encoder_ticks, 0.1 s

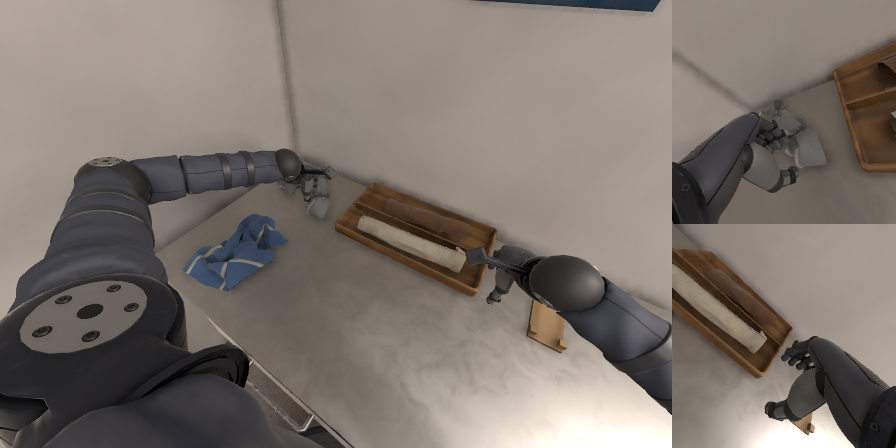R joints 61 32 -70 112 30 -82 63, 551 -63 1003, 9 2 -100, 98 15 9, 68, tips 16 5 124, 21 89 125, 4 89 125, -13 89 121, -27 88 110. L joints 68 70 -83 92 43 -51 65, 597 470 963, 9 3 -100, -91 -41 -10, 36, tips 15 -21 124, 21 -72 125, 4 -72 125, -12 -71 122, -27 -72 109. Torso joints 769. Base. Head 34 46. Camera 117 45 1482, 58 39 -72, 57 -83 0
2739,2411,1246,3317,2393,1117,2767,68,16,5,124,21,89,125,4,89,125,-13,89,121,-27,88,110,2822,2848,1101,3093,2540,1470,2785,36,15,-21,124,21,-72,125,4,-72,125,-12,-71,122,-27,-72,109,769,0,0,2048,2439,2568

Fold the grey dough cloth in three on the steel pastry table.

2740,2411,1246,3317,2393,1117,2767,69,16,6,124,21,89,125,4,89,126,-13,89,122,-28,91,109,2815,2789,1105,3062,2522,1406,2851,30,15,-24,124,21,-69,125,4,-69,125,-12,-69,122,-27,-71,109,769,0,0,2048,2438,2568
